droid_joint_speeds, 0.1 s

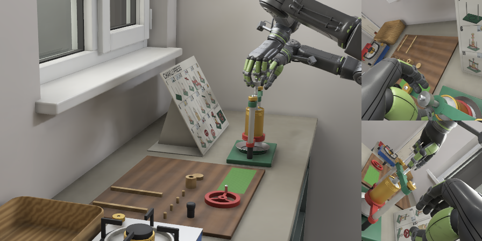R joints 53 31 -32 64 116 -84 -85, 553 -134 207, 11 59 -80, -15 80 58, 30, tips 15 25 124, 21 69 125, 4 70 125, -12 70 122, -28 72 109. L joints 112 3 -113 84 94 -106 148, 487 55 245, 2 4 -100, -27 -96 -4, 31, tips 15 -23 125, 24 -70 125, 6 -69 125, -10 -40 66, -22 -40 59. Torso joints 406. Base. Camera -394 1657 588, 57 -78 -25, -80 -60 2

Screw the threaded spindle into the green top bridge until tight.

[0.00, 0.00, 0.00, 0.00, 0.00, 0.00, 0.00, 0.68, 0.000, 0.000, 0.000, 0.000, 0.000, 0.000, 0.000, 0.000, 0.000, 0.000, 0.000, 0.000, 0.000, 0.000, 0.000, 0.02, -0.01, 0.02, 0.02, -0.02, 0.00, -0.06, 0.73, 0.000, 0.000, 0.000, 0.000, 0.000, 0.000, 0.000, 0.000, 0.000, 0.000, 0.000, 0.000, 0.000, 0.000, 0.000, 0.000, 0.000, 0.000, 0.00]
